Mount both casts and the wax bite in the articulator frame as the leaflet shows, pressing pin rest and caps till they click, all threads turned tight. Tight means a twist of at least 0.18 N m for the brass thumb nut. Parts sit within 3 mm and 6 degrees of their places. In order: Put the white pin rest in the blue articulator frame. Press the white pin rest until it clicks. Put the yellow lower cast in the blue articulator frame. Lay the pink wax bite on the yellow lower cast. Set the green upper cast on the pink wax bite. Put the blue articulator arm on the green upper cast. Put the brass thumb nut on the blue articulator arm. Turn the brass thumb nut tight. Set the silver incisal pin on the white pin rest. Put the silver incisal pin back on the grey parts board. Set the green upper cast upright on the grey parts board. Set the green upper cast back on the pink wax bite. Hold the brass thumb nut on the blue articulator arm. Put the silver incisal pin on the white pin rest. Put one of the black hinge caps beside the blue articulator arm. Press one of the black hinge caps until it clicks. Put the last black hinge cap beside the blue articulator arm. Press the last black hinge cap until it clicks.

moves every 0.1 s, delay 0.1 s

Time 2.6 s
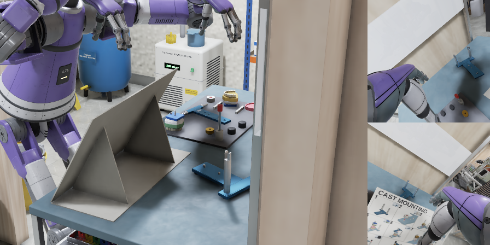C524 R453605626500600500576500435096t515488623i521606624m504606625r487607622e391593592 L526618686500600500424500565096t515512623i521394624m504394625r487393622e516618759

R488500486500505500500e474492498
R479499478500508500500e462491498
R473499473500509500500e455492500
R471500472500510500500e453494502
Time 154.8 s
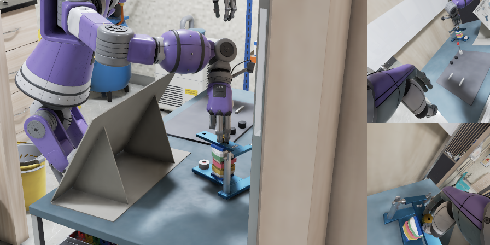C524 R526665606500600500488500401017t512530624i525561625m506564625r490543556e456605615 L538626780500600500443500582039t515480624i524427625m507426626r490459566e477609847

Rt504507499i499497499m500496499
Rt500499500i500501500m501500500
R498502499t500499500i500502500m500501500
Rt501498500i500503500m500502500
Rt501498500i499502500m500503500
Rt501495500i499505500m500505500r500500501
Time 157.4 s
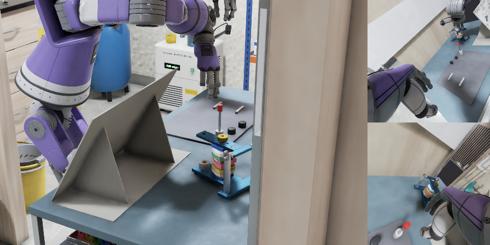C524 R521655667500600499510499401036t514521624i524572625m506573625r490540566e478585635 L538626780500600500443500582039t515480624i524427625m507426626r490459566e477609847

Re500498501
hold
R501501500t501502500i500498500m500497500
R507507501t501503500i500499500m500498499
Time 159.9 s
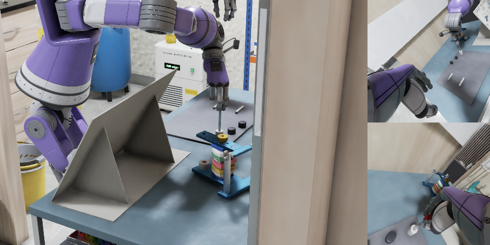C524 R528666668500600500510500401007t515536624i523558625m506559625r490540561e483590639 L538626780500600500443500582039t515480624i524427625m507426626r490459566e477609847

R500473500t501506498i499496498r500501497e496483499
R500465500t500505499i499497499m500497499e495481499
R499457497t501507498r500501498e491477496
R497451491500501501500t501511497i499495499m500495499r500501498e487467496
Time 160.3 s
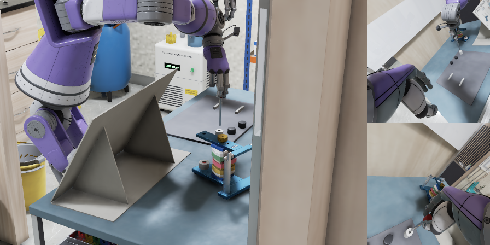C524 R528654668500600500510500401009t515535624i524558625m506559625r490541558e480582638 L538626780500600500443500582039t515480624i524427625m507426626r490459566e477609847

R495454480499502501500t501510497e480469490
R491464465499504500500m500495498r500501499e473478480
R487481453499505501500t501508498m500496498e470492473
R486489446499506500500t500505499i499496499
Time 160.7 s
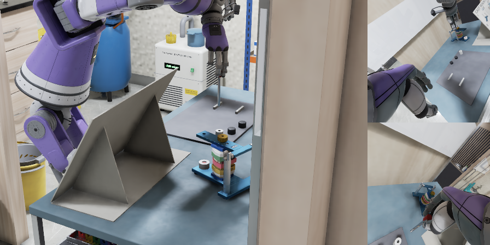C524 R525637658500600499507499400008t515536624i524558625m506559625r490542556e470573631 L538626780500600500443500582039t515480624i524427625m507426626r490459566e477609847

R485497446499505500500t500504499i499497499m500498499
R485498445499505500500t500504499i499498499r500500501
R485499445498506501500t501503499i500499499m500499499r500499503
R485500447498506500500t501502499r500499504e470507481
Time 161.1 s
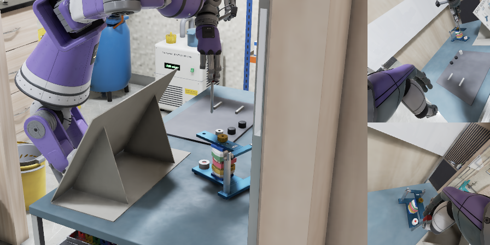C524 R519635635499600499499499400009t515535624i524558625m506560625r490543557e456577619 L538626780500600500443500582039t515480624i524427625m507426626r490459566e477609847

R488503455499505500500i500499500m500499500r500499504
R492509470499503500500t500505499i499498500m500498500
R496511484t501509498i499495499m500496499r499500500
R498508494t501513496i498493498m500493497r500501498
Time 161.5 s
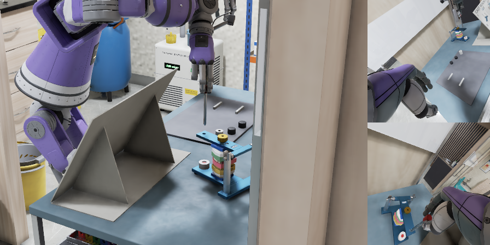C524 R514638619499600497493497400009t515535624i524558626m506560625r490541561e448580615 L538626780500600500443500582039t515480624i524427625m507426626r490459566e477609847

Rt501510497i499495498m500495498
Rt500506498i499496498m500497498r500501497
R500500500t500504499i499497499m500498499
R500502500t500502499i499498499r500500499
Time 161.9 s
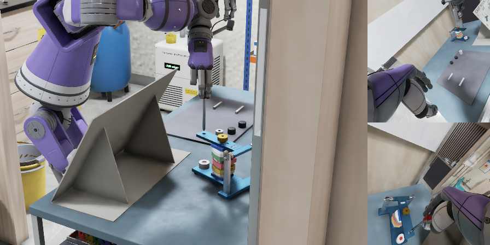C524 R514639618499600497493497400008t515535624i524558625m506559625r490543558e448581615 L538626780500600500443500582039t515480624i524427625m507426626r490459566e477609847

R501505501t501504499r500499502
R501508502500500499500t501504499
R500509501t501507498
R500512500t501509497i499496499m500495498r500500499
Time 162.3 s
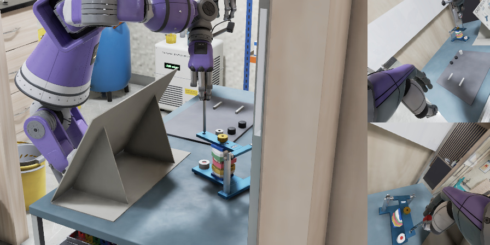C524 R514641619500600497493497400009t515534624i523558625m506560625r490542559e448582614 L538626780500600500443500582039t515480624i524427625m507426626r490459566e477609847

R500517500t501510497r500501498
R500524500t501511497i499494499m499494498
R500529499t500512496i499494498m499493497r500501498
R500528499t500506498m500498499
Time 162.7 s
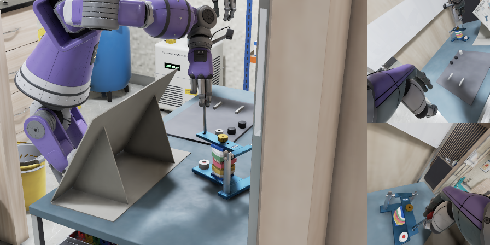C524 R514648619500600497493497400000t516541622i523555625m506556624r490543558e450585614 L538626780500600500443500582039t515480624i524427625m507426626r490459566e477609847

R499531500t500502499i500498499
R499530500t500499500i500500501m500501501
R500526500t500498501i500501501m500502502
R500519500t499497501m500503502r500499502
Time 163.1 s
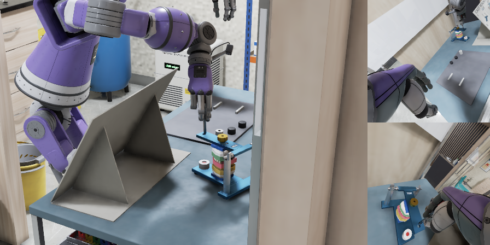C524 R514659619500600496493496400000t516542622i523555625m506555623r490543556e452589614 L538626780500600500443500582039t515480624i524427625m507426626r490459566e477609847

R499516500t499497501i500501500r500499503
R500510500r500499504
R501504500t500499501r500499503
Rr500499503
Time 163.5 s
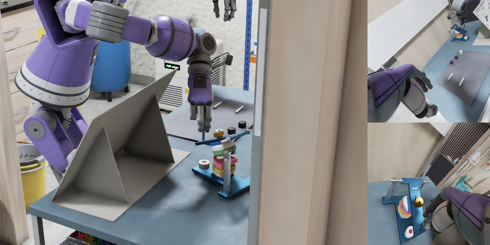C524 R514664619500600497493497400003t515538623i523555625m506557624r490542559e452590614 L538626780500600500443500582039t515480624i524427625m507426626r490459566e477609847

hold
Rr500500502
Rr500500502
Rt500499500
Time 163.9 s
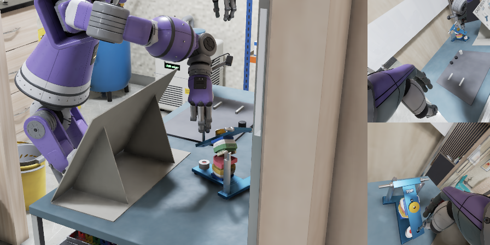C524 R514664619500600497493497400004t515537624i523556625m506558625r490541563e453590614 L538626780500600500443500582039t515480624i524427625m507426626r490459566e477609847

hold
hold
Rt500499500i500503500m500501500r500499502
Rt500499500
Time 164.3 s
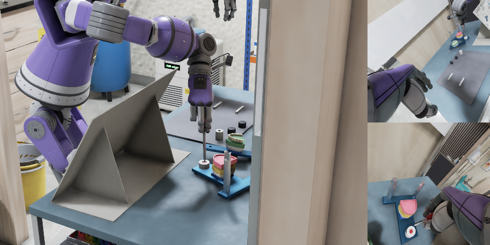C524 R514664619500600497493497400006t515536624i523556625m506558625r490541564e453590614 L538626780500600500443500582039t515480624i524427625m507426626r490459566e477609847

hold
Rr500500501
hold
hold
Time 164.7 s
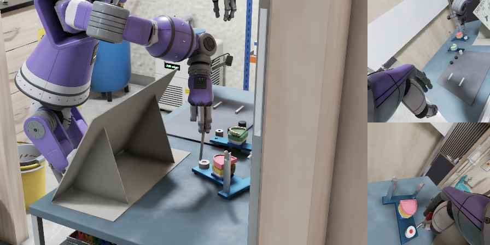C524 R514664619500600497493497400009t515535624i523559625m506559625r490540566e453590614 L538626780500600500443500582039t515480624i524427625m507426626r490459566e477609847

hold
hold
R500499500
R500493500
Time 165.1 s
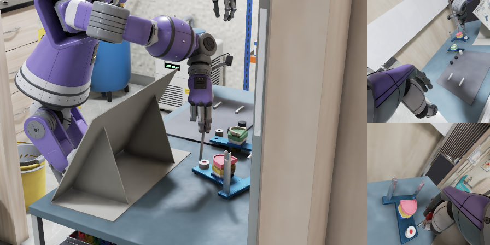C524 R514664619500600497493497400009t515535624i523559625m506559625r490540566e453590614 L538626780500600500443500582039t515480624i524427625m507426626r490459566e477609847

R500487500
R500483500
R500482500e497492500
R500483500e497492500
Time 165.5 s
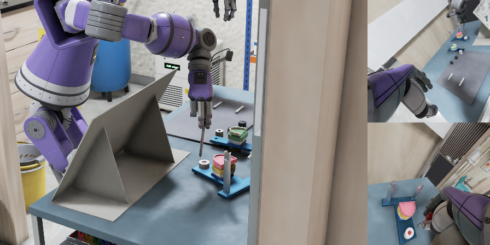C524 R514659619500600497493497400009t515535624i523559625m506559625r490540566e451588614 L538626780500600500443500582039t515480624i524427625m507426626r490459566e477609847

R500483500e497492500
R500483500
R500482500
R499483500
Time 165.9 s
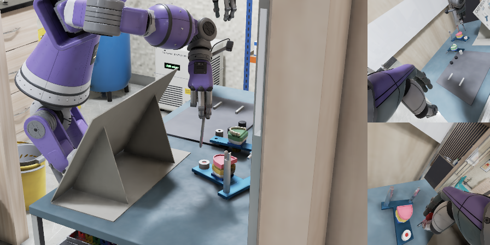C524 R514652619500600497493497400009t515535624i523559625m506559625r490540566e450586614 L538626780500600500443500582039t515480624i524427625m507426626r490459566e477609847

R500483500
R500483500
R500485500
R500490500
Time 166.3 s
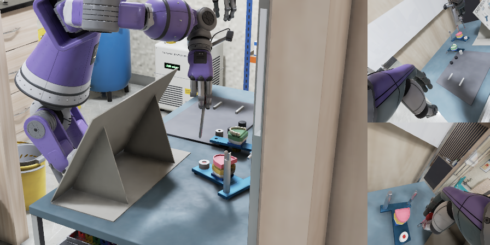C524 R514645619500600497493497400009t515535624i523559625m506559625r490540566e448584614 L538626780500600500443500582039t515480624i524427625m507426626r490459566e477609847

hold
hold
hold
hold
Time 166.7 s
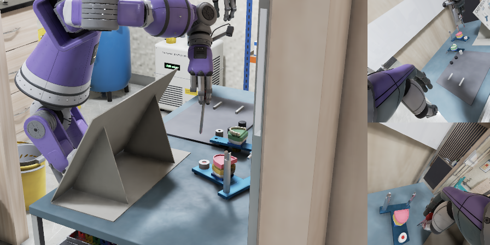C524 R514643619500600497493497400009t515535624i523559625m506559625r490540566e448583614 L538626780500600500443500582039t515480624i524427625m507426626r490459566e477609847

hold
hold
R500493504500500497500
R499488507499500494500
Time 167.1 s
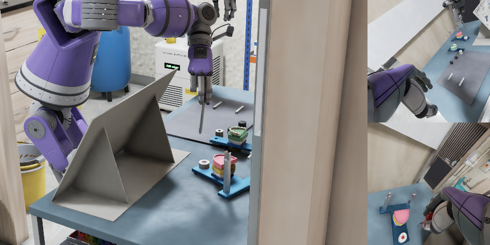C524 R514643619500600497493497400009t515535624i523559625m506559625r490540566e448583614 L538626780500600500443500582039t515480624i524427625m507426626r490459566e477609847

R499494509499500493500
R499505508500500494500
R500508505500500496500
R500504502
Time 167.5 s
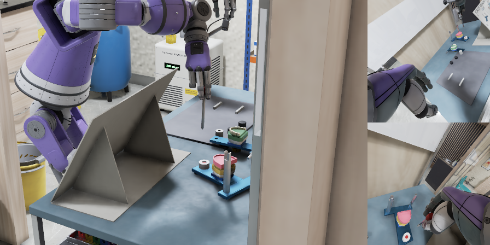C524 R514641622508600496493496400009t515535624i523559625m506559625r490540566e447584613 L538626780500600500443500582039t515480624i524427625m507426626r490459566e477609847

hold
hold
hold
hold
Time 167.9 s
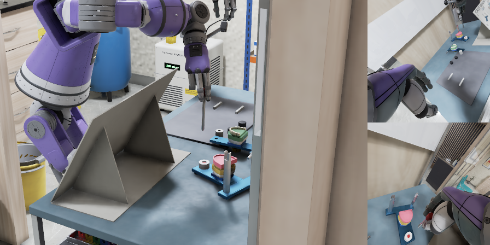C524 R514642623510599495493496400009t515535624i523559625m506559625r490540566e447584613 L538626780500600500443500582039t515480624i524427625m507426626r490459566e477609847

hold
hold
hold
R499502499501501498500
